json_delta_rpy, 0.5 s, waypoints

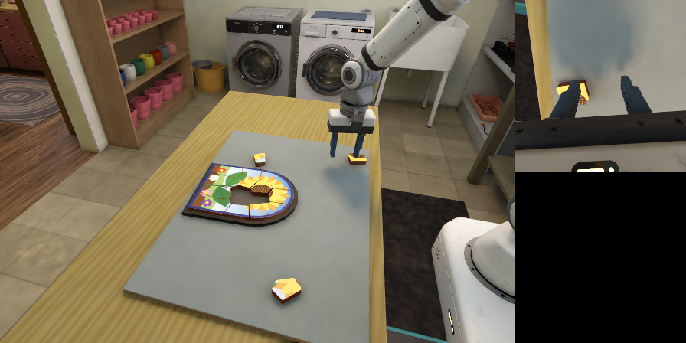R 398 -256 58, 1 0 -100, 98 22 1, 53. Camera 423 511 539, 23 -77 -60, -96 -28 -1

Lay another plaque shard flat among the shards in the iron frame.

{"arm": {"position": {"x": -38.4, "y": -36.2, "z": -14.7}, "rotation": {"roll": -0.3, "pitch": 0.3, "yaw": 6.4}}}
